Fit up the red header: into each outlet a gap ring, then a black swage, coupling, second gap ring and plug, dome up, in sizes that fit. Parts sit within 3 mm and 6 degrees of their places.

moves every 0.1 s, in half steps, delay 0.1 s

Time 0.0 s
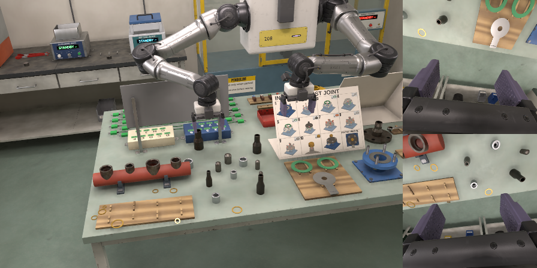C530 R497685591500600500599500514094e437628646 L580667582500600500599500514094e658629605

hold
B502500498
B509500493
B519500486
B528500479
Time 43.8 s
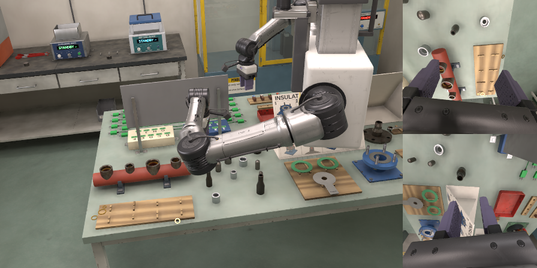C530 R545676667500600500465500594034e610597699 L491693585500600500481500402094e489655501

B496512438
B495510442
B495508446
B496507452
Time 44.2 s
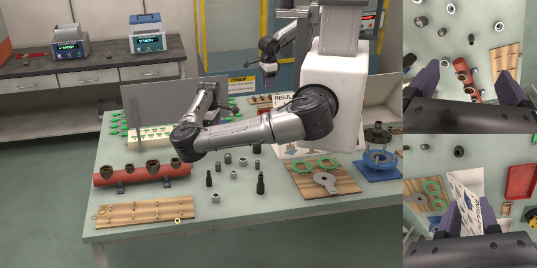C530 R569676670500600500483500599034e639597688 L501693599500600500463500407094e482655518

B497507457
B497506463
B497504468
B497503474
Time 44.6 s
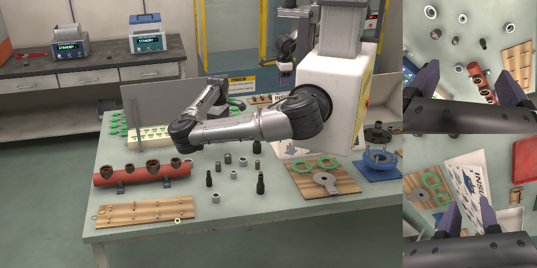C530 R585676670500600500496500600034e658597678 L508693608500600500451500413094e480655530

B498502481
B499502487
B499501493
hold
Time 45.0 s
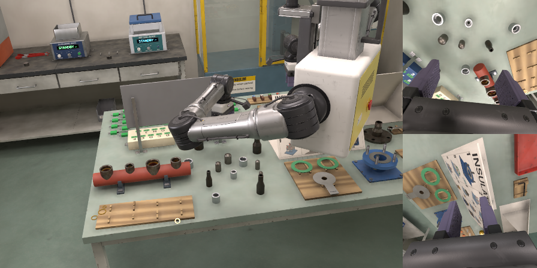C530 R592676669500600500501500600034e667597673 L512693611500600500447500415094e480655536

hold
hold
L509512489500508500460
L523524479500518500460
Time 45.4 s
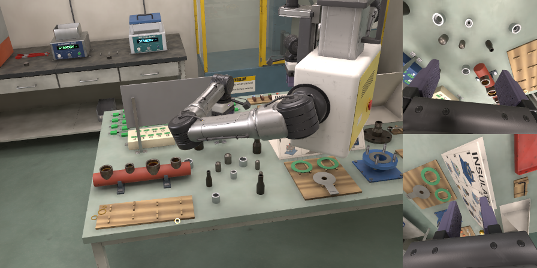C530 R592676669500600500501500600034e667597672 L513693611500600500446500416094e480655537

L535538468500526500460
L541546462500532500500
L545548460500534500460
L545548460500534500460
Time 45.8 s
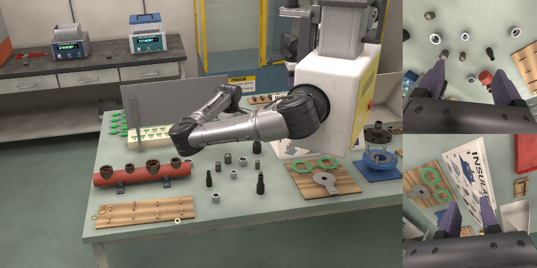C530 R592676669500600500501500600034e667597672 L521702604500600500429500429073e480659533

L545548460500534500468
L545550460498534499500
L545550460498534499500
L544548457500534500500
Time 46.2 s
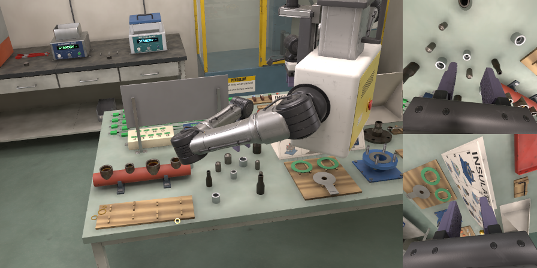C530 R592676669500600500501500600034e668597672 L531713595500600500414500450038e481665530

L544548457500536500500e505518492
L545548460500534500500e508516495
L543546463500532500500
L540544464500530500500
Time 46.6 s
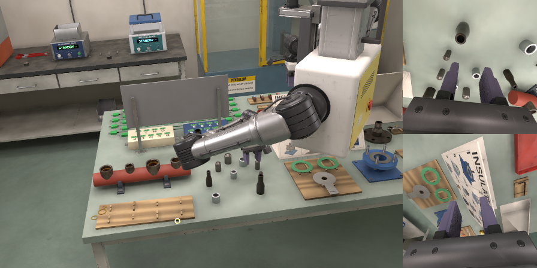C530 R592676669500600500501500600034e668597672 L540723586500600500403500474037e483670528

L532536468500526500500
L523522479500518500500
L511512490
L504504498498502499500
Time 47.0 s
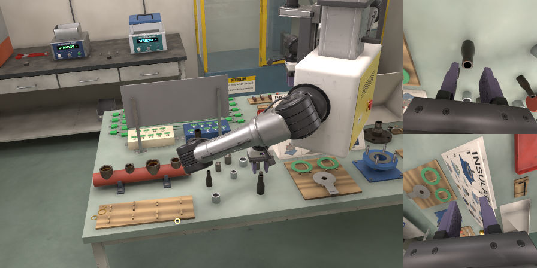C530 R592676669500600500501500600034e667597672 L547730580500600500400500491037e485674527

hold
L499498502500500500500
hold
L500500500
L500512500
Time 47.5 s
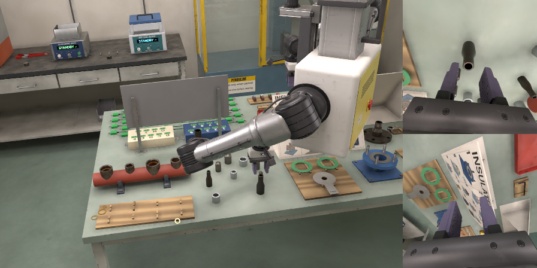C530 R592676669500600500501500600034e667597672 L547730580500600500400500491037e485674527

L502532501
L503544502
L503544499
L500538500
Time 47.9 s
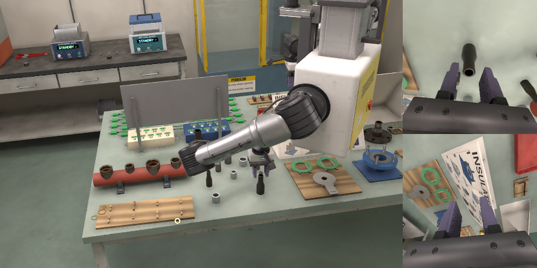C530 R592676669500600500501500600034e667597672 L547736581500600500400500491037e487677527

L500526500
L500516500
hold
hold
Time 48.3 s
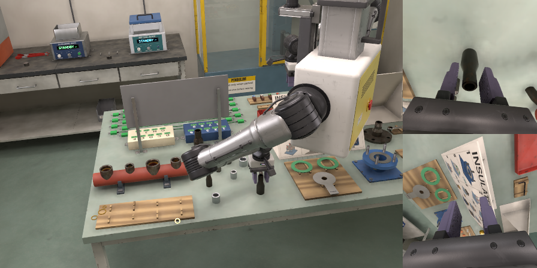C530 R592676669500600500501500600034e667597672 L547742581500600500400500491037e489680526

hold
L500500500500500500475
hold
hold
hold
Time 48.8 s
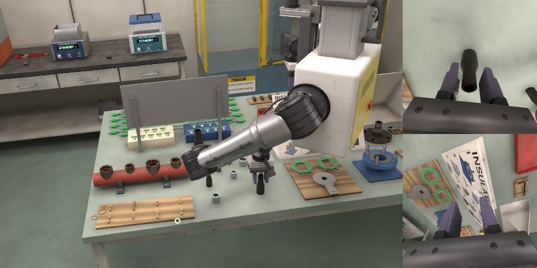C530 R592676669500600500501500600034e667597672 L547742581500600500400500491034e489680526

hold
hold
hold
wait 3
L496476502
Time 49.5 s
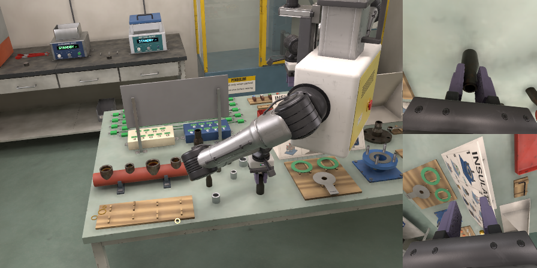C530 R592676669500600500501500600034e667597672 L547742581500600500400500491021e489680526

L487454506e481470507
L456446517
L425446528
L410450533
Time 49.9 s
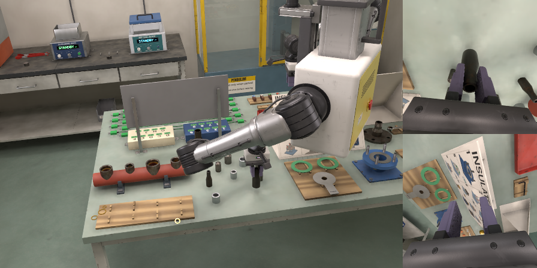C530 R592676669500600500501500600034e667597672 L541733583500600500400500491021e485674526

L408458536
L408464536
L408464536
L405466534e478456493
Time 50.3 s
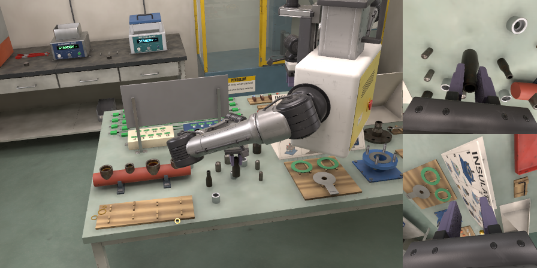C530 R592676669500600500501500600034e667597672 L521724590500600500400500491021e478664523

L406466535e482458498
L405470537e487466501
L404474536e491472504
L404478536e495476508
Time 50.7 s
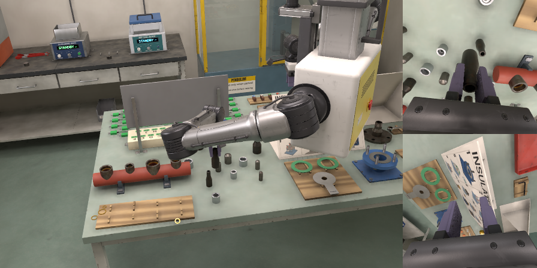C530 R592676669500600500501500600034e667597672 L500718598500600500400500491021e474656522

L403480537e498478515
L404484536e502484520
L404484536e504484527
L406486535e509486534
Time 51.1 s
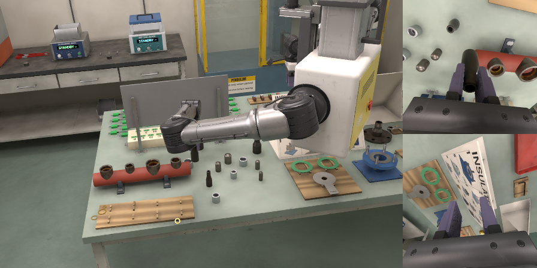C530 R592676669500600500501500600034e668597672 L478714606500600500400500491021e474651525

L412492534e513490539
L432496528
L452496519
L475498510
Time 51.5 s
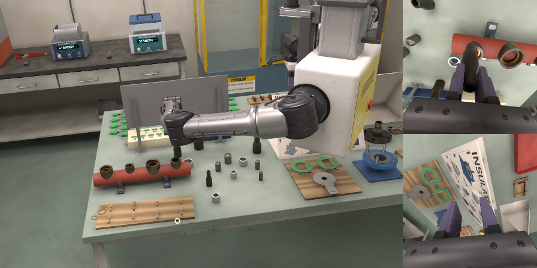C530 R592676669500600500501500600034e667597672 L461712612500600500400500491021e476649533

hold
hold
hold
L502516501
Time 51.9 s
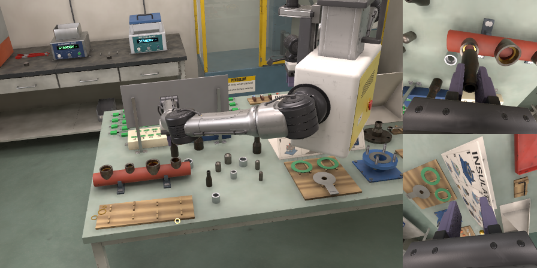C530 R592676669500600500501500600034e667597672 L459712613500600500400500491021e477649535

L502532501
L503534502
L502526501
L500520500
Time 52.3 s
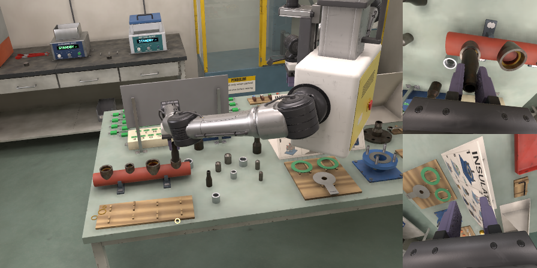C530 R592676669500600500501500600034e667597672 L460718613500600500400500491021e479652536

L500518500
hold
hold
L500502500500500500516
hold
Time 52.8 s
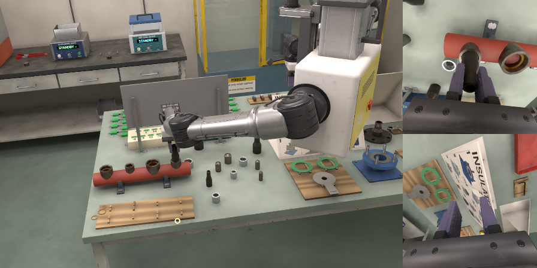C530 R592676669500600500501500600034e667597672 L459721613500600500400500491021e480654537

hold
hold
hold
hold
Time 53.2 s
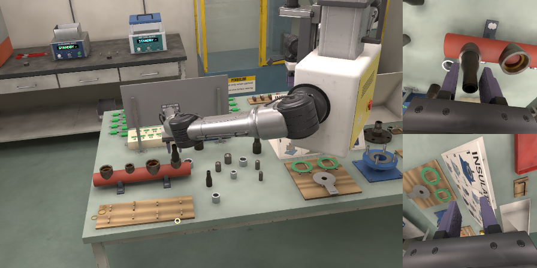C530 R592676669500600500501500600034e667597672 L460721613500600500400500491037e480654537

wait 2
L500476500
L502450497
L511430483500498500500e472460466
L527426465e465458447
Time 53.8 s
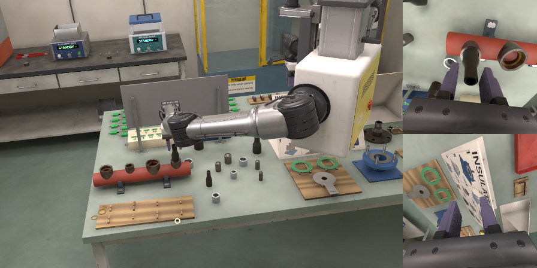C530 R592676669500600500501500600034e668597672 L460716613500600500400500491037e478652535

L545450444500496500500e466474431
L561484427500494500500e471492422
L566504419498492499500
L566512419499492497500
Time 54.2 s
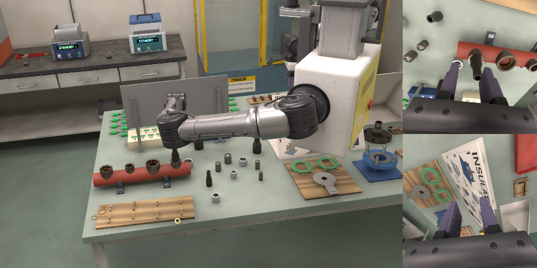C530 R592676669500600500501500600034e668597672 L469706602499600500401499488037e471646521

L565514420499492497500
L568516420500494500500
L566516423500494500500e495508437
L558514428499494497500
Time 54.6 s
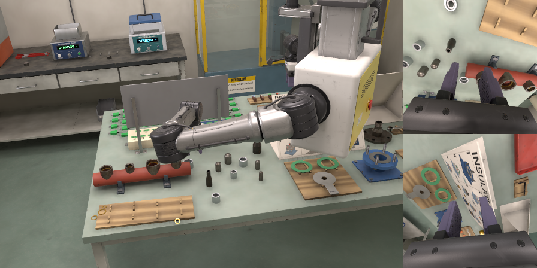C530 R592676669500600500501500600034e668597672 L483708585499600500402499482037e469648505

L547512442499494497500
L536510459498496499500
L517506480
L506502494
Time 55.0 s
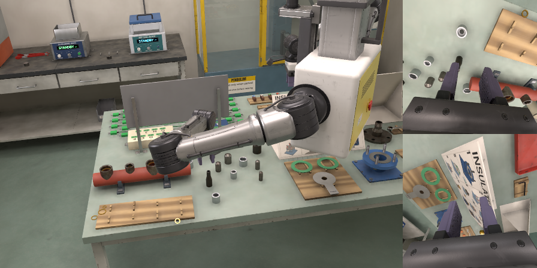C530 R592676669500600500501500600034e668597672 L494710572499600500402500478037e469650495

hold
L500500500
B501500499
B505494492
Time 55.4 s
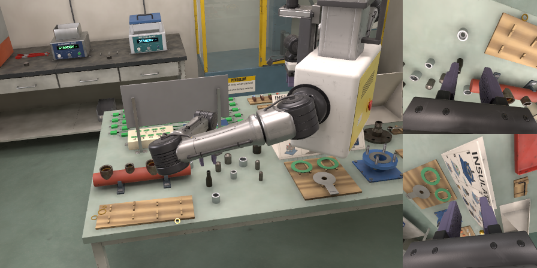C530 R592676669500600500501500600034e668597672 L495711571500600500402500478037e469650495

B513484480
B523474466
B531466455
B537460447
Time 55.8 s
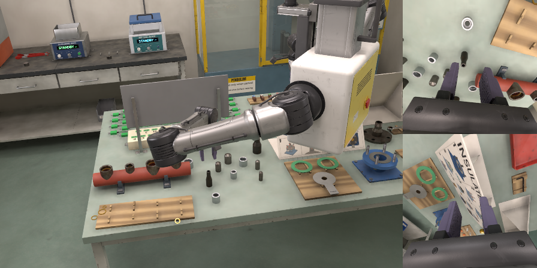C530 R599676677500600500507500600034e674597676 L495711584500600500401500484037e465650510

B542459442
B544461442
B543465446
B538472454
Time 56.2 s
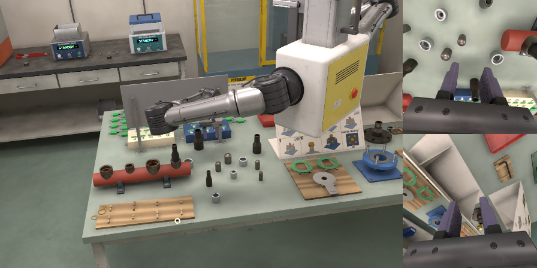C530 R617676700500600500524500597034e691597686 L500711627500600500400500501037e457650558

B529479464
B519487476
hold
hold
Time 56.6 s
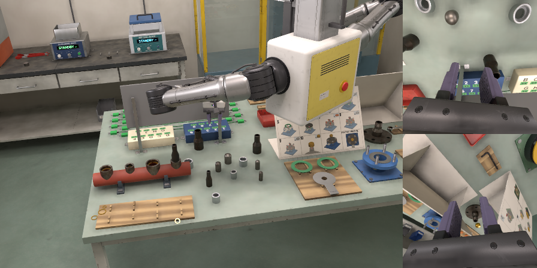C530 R630675714500600500535500594034e701597691 L505711655500600500401500513037e454650591

hold
hold
hold
hold
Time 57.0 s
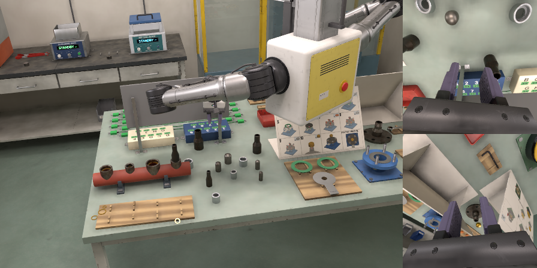C530 R629676713500600500535500594034e701597691 L504711654500600500401500513037e454650591

hold
hold
hold
L521508501500496500506
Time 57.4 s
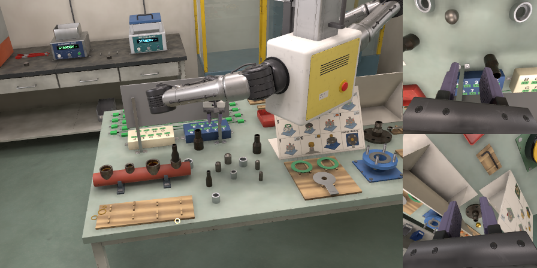C530 R629676713500600500535500594034e701597691 L504711654500600500401500513037e454650591

L546516503500490500500
L569526506500484500500
L583530508500480500500
L590534508500480500500
